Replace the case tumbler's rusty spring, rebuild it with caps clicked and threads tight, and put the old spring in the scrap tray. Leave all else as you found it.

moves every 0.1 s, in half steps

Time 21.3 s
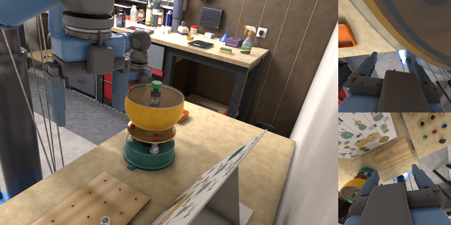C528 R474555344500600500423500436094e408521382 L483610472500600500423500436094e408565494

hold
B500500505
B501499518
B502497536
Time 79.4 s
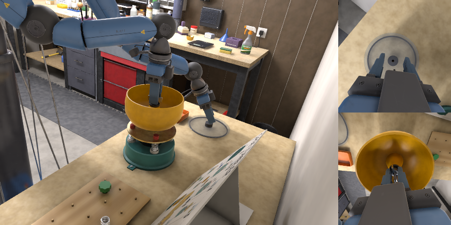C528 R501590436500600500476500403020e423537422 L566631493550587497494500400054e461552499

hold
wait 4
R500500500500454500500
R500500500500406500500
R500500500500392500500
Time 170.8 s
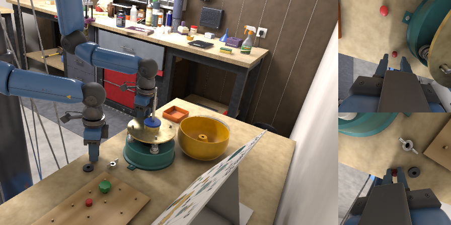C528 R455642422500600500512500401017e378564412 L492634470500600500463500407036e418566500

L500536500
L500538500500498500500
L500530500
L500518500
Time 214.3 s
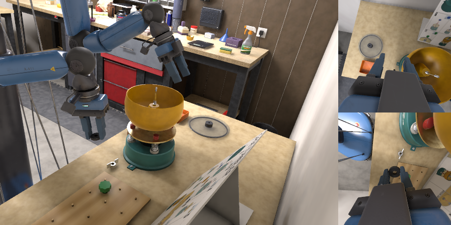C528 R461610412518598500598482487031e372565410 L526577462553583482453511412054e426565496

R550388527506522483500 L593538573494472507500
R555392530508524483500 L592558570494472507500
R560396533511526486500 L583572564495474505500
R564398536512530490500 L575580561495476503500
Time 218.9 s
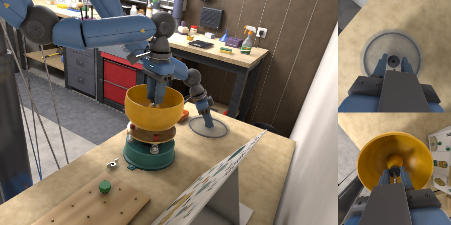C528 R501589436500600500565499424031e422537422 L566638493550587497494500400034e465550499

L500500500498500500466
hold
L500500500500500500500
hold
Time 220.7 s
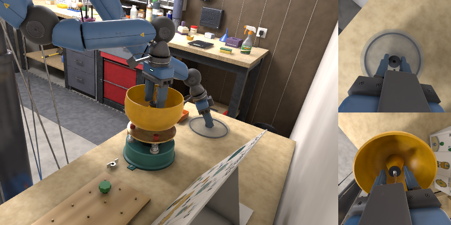C528 R501591436500600500565499424050e422537422 L566638493550587497494500400033e466550499

R500440500
R500422500500500498492
R500424498501500496500
R504438491502498492500
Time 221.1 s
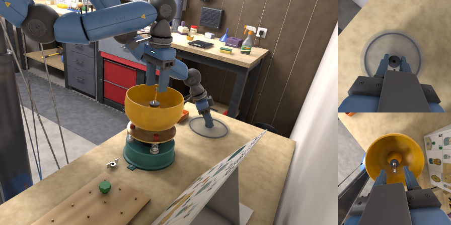C528 R501576436502600500565498424050e423536422 L566638493550587497494500400033e466550499

R512456464503494476500
R518472434502488460500
R516492405496480452500
R507510391489474453500
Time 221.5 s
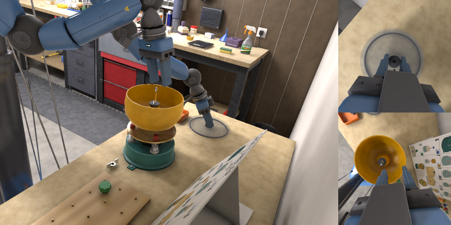C528 R504570422528596502569481430042e415545415 L566638493550587497494500400033e466550499

R487534395483470462500
R469556414478468477500
R449578449478468495500
R437592479482470508500
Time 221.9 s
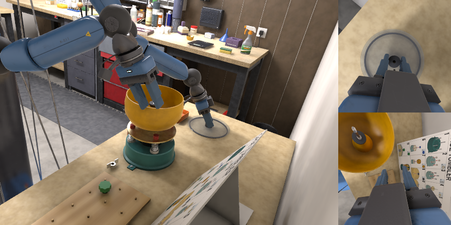C528 R498581404545589498578460452042e397557408 L566638493550587497494500400033e466550499

R430600502488472520500
R430602520492476529500
R432602531497480534500
R438602534499484535500
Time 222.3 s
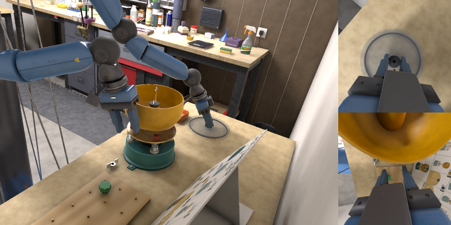C528 R483604407527596500592474471042e388561409 L565638493550587497494500400033e466550499

R448600532499488533500
R457596528500492531500
R471580521499496522500
R483564513499496516500
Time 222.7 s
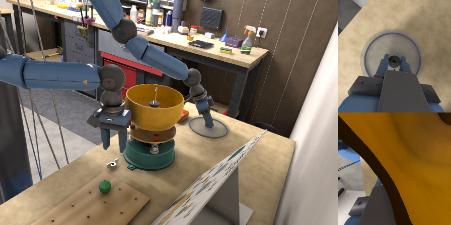C528 R473625413505600500597495478042e391560411 L566638493550587497494500400033e465550499

R491544504500498510500
R496526501501500504500
R498510500
R500502500
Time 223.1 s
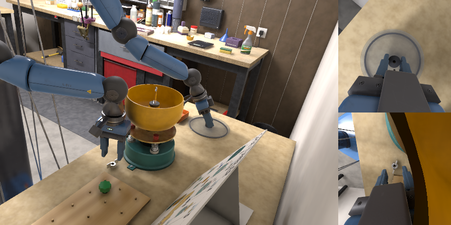C528 R472632413500600500598500479042e394559411 L566638493550587497494500400033e466550499

hold
hold
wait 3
R500512502
R499524504
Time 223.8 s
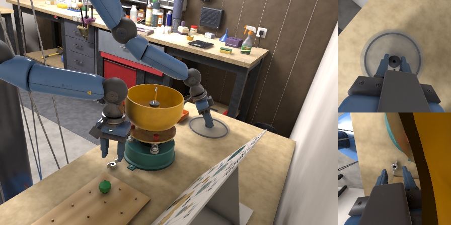C528 R472634414500600500598500479042e394559411 L566638493550587497494500400033e466550499

R499534504
R500538502
R500530500
R500520500
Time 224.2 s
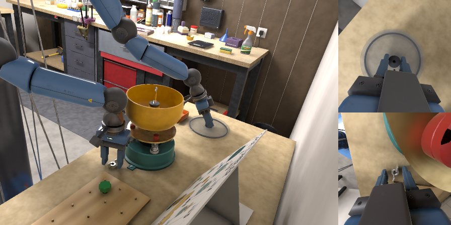C528 R472641414500600500598500479042e396558411 L566638493550587497494500400033e466550499

R500510500
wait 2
R500500500500500500460
R500500500500500500460
R500498500500500500460
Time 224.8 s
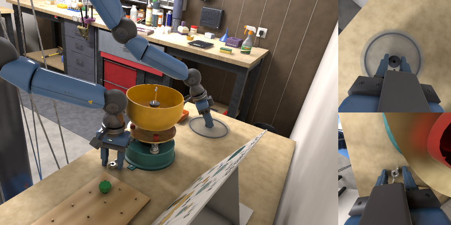C528 R472642414500600500598500479042e397557411 L566638493550587497494500400033e466550499

hold
hold
R500500500500500500472
hold
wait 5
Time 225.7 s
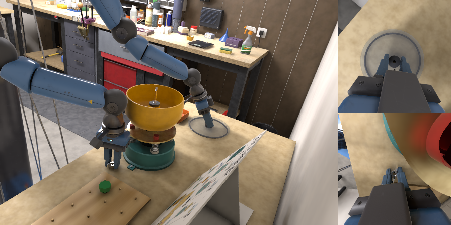C528 R472642414500600500598500479018e397557411 L566638493550587497494500400033e466550499

R500484500500500498500
R505466497499498494500
R519442486499492484500
R536420475498486469500
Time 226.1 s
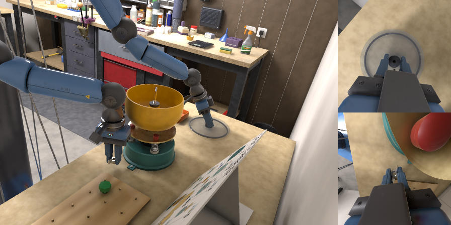C528 R473637413504600500598496480018e392559411 L566638493550587497494500400033e466550499

R550406466495476464500
R559396461491468463500
R564390466487464467500
R565388475482462470500
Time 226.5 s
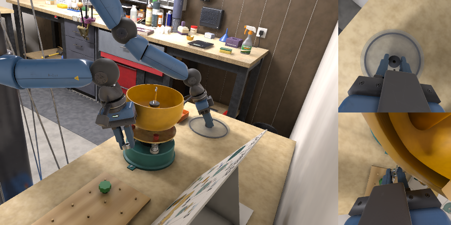C528 R487612405533594499594467505018e387561409 L566638493550587497494500400033e466550499

R563384485478458477500
R558386496477454483500
R554386515477448491500
R546392536477444501500
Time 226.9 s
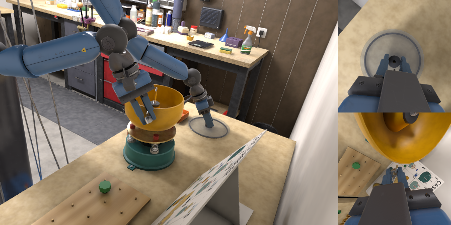C528 R500586405546589498580459543018e396558408 L566638493550587497494500400033e466550499

R534404562477440514500
R521420584480438526500
R504448597484442538500
R491476600489450543500
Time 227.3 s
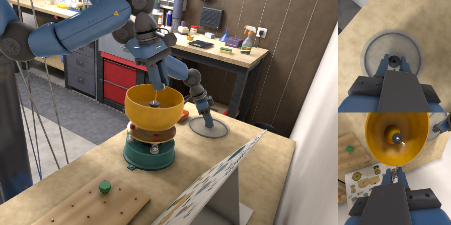C528 R504569422529596502557481580018e415546414 L566638493550587497494500400033e466550499

R485502583491464541500
R483520560495476536500
R487526532497488524500
R494522511497496514500
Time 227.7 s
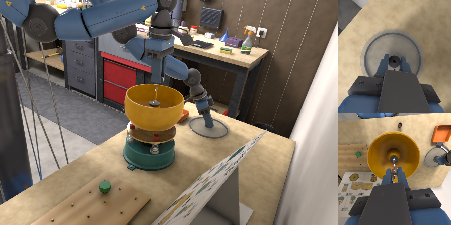C528 R501572436502600500542499591018e424535422 L566638493550587497494500400033e465550499

R496514501
R498504500
hold
hold
